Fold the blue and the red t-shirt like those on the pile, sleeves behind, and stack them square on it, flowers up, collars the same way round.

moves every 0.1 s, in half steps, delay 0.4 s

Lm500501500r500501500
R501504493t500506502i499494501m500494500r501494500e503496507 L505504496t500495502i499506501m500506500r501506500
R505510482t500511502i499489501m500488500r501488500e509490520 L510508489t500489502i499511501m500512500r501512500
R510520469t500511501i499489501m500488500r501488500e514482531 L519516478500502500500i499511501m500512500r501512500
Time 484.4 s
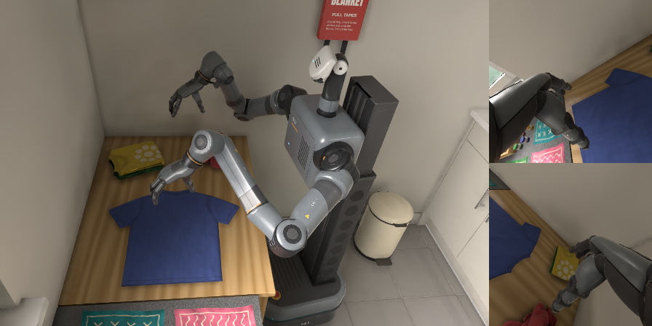C540 R456708574500600500404500474096t517487622i529606624m506607625r482607621e515732622 L456713467499600500596501526096t517513622i529394623m506393625r482393621e543706420

R514530454t500512500i499488500m500488500r501489500e514474535 L527524468t500489500i499512500m500512500r501512500
R516538442t500510500i499488500m500488500r501488500e511464539 L535532460500502500500t500490500i499512500m500512500r501512500
R518544437t500511500i499489500m500488500r501488500e506458537 L540538458500504500500t500490500i499511500m500512500r501512500
R501502506497500499500t500513500i499489500m500488500r501488500 L489486525500500500500t500488500i499511500m500512500r501512500
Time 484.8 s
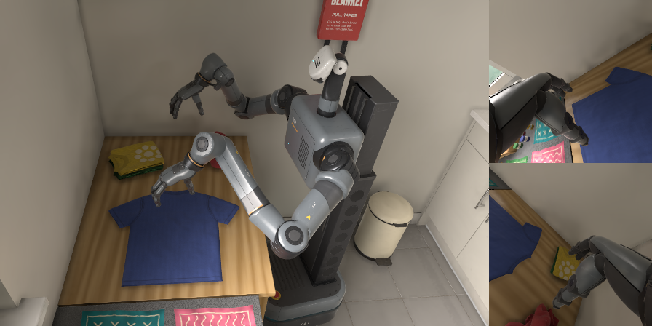C540 R456710572500600500404500474087t517495624i528597625m506599625r483598621e515731624 L458714465499600500596501526087t517506624i528403625m506401625r483402621e544707419

Rt500511500i500495500m500490500r501494500 Lt500489500i500505500m500507500r500505500
R497504503t500503500i500495500m500495500r500495500 L481486522t500490500i500505500m500505500r500505500
R497504503t500502500i500496500m500496500r500496500 L496504502t500501500i500502500m500501500r500504500
R500500504t500503500 Lt500500499i500504500m500502500
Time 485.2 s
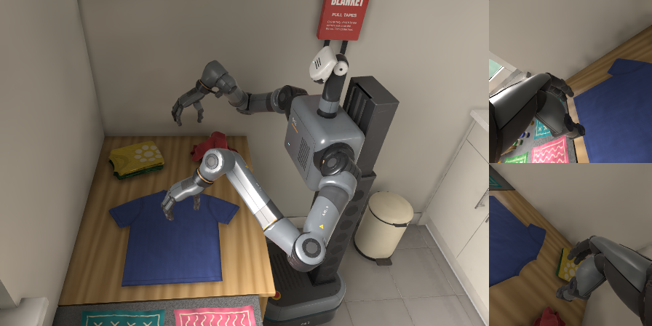C540 R458713566500600500404500473060t517508624i527584625m506584625r484584621e517728628 L465721457499600500597501525061t517494624i527416625m506416625r484416621e556710413

Rt500505499 Lt500494499i499507499m500505499r500502500
Rt500501500 Lt500499500i500502500m500502500
Rt500501500 L500498504t500497500i500502500m500501500
Lt500501500i500498500 B500500506
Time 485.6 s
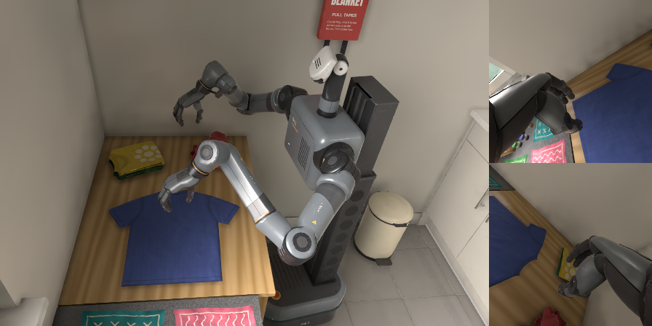C540 R458714566500600500404500474046t517515624i526577625m506577625r485577621e517728628 L461717462499600501597501525047t517485624i526422625m506422625r485423621e549709416

Lt500499500 B500500521
R498500501 L501500502 B500500540
R499500494500498500500 B500500554
R502498490 L502502490 B500500558
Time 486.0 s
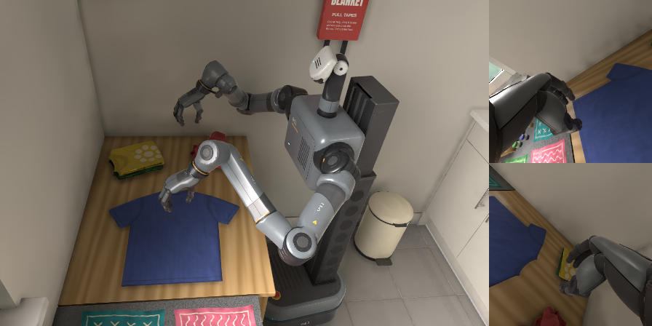C540 R458714566500600500404500474042t517517624i526576625m506575625r485576621e517728628 L461717462499600501597501525041t517483623i526426625m506424624r485424621e549709416

B500500551
B500500537
R499500507 L499498507 B500500516
R499500507
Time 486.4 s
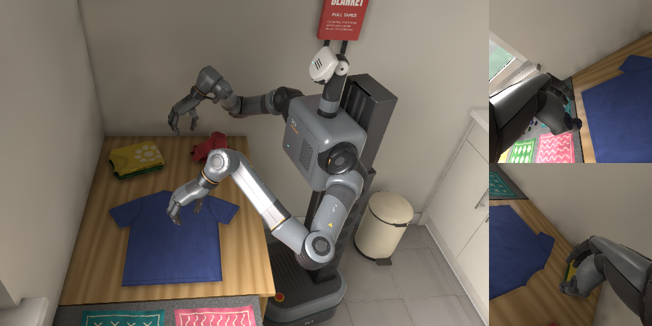C540 R455714549500600499408500461041t517518624i526576625m506575625r485576621e508729620 L470717446499600500593501537041t517482623i526425624m506424624r485424621e561709412

hold
hold
L500500500
hold
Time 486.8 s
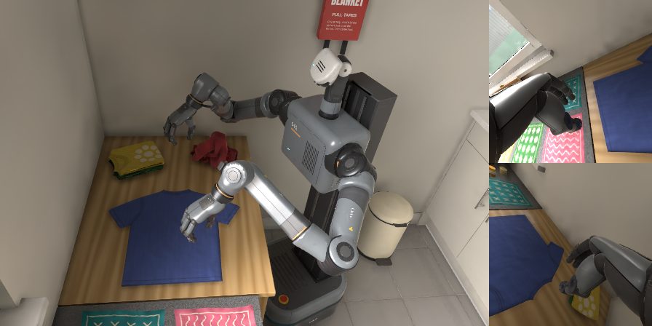C540 R454714536500600500412500453041t517518624i526576625m506575625r485576621e498728609 L479717435499600501589501546041t517482623i526425624m506424624r485424621e576709409

hold
hold
R501510497e504498509 L500506504
R503524492e511494519 L497512508500502500500
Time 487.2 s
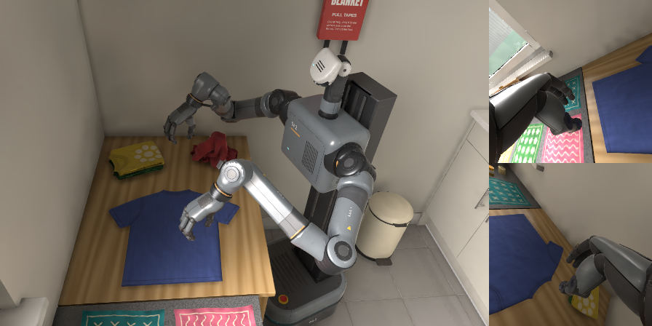C540 R454714537500600500412500453041t517518624i526576625m506575625r485576621e499729610 L479717436499600500589501545041t517482623i526425624m506424624r485424621e575709409

R504540485e516494526 L494520511500506500500
R507550481e518502520 L495526513500506500500
R508560479 L494534516500506500500
R508566474500502500500 L494538516500508500500
R510568474 L495542513500508500500
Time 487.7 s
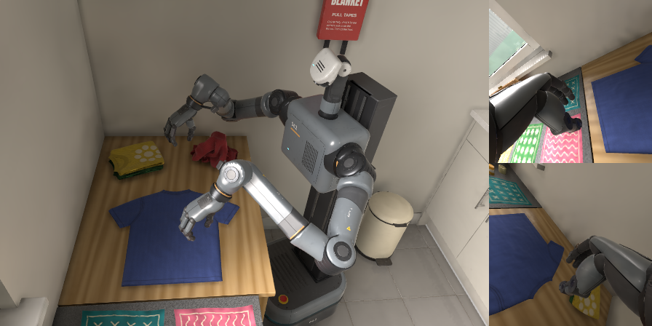C540 R455716536500600500412500453041t517518624i526576625m506575625r485576621e500728612 L478719437499600500590501545041t517482623i526425624m506424624r485424621e575710409

R512564473 L497542512500508500500
R512562473e519530489 L498540510500508500500
R512558473e518530485 L498540505499508498500
R514554474500502500500 L501542502500510500500
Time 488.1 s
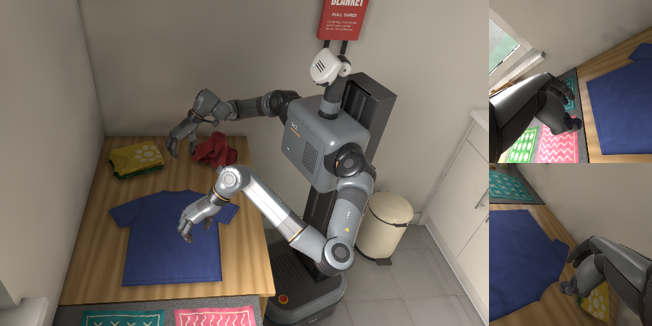C540 R456729531500600500411500454041t517518624i526576625m506575625r485576621e504730615 L477725440499600500592501540041t517482623i526425624m506424624r485424621e575713410

R517552475500504500500 L503544501500512500500
R528550474500506500500 L511544500502512499500
R539548476500508500500 L521544497502512499500
R552544479500510500500 L529542496500512500500
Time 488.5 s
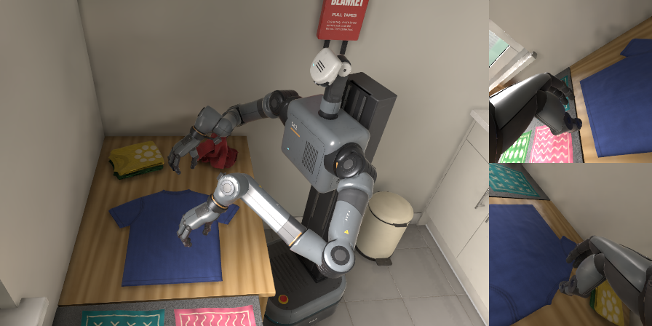C540 R459742525500600500411500454041t517518624i526576625m506575625r485576621e508736613 L476735442500600500594500534041t517482623i526425624m506424624r485424621e577716411

R559542480500510500500 L534542493500514500500
R565540484500508500500 L534544493500514500500
R567538487500508500500 L534546493500512500500
R565536493500508500500 L528546494500510500500
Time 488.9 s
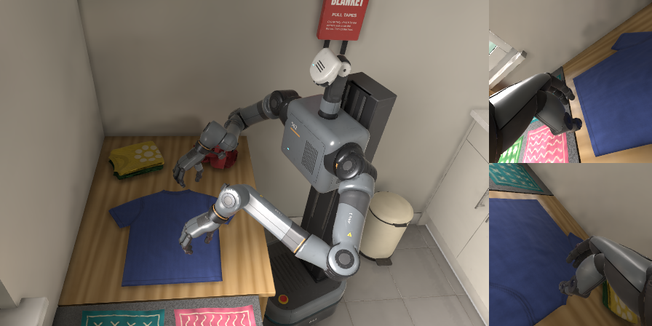C540 R464754520500600500409500458041t517518624i526576625m506575625r485576621e511740612 L478744442500600500597500525041t517482623i526425624m506424624r485424621e583719411

R562534496500506500500 L522546495500508500500
R564534500502504499500 L518550496500506500500
R561530503 L514548498
R557524505500502500500 L510544498e517508503
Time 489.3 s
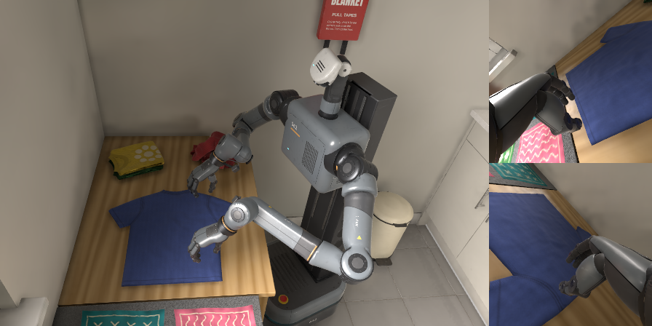C540 R478763516500600500407500464041t517518624i526576625m506575625r485576621e516745610 L486754440500600500599500516041t517482623i526425624m506424624r485424621e593721410

R553520505 L508538499
R540514506 L506530499
R527510505e525508502 L504520498
R514504502e521508497 L504510498
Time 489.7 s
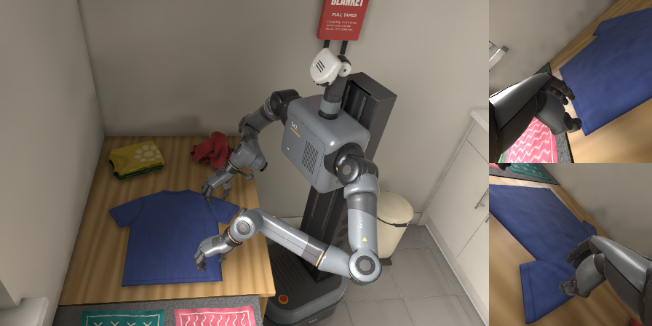C540 R492770516500600500405500467041t517518624i526576625m506575625r485576621e523748611 L490765439500600500599500511041t517482623i526425624m506424624r485424621e599724411

L502504499
R500500500
hold
hold
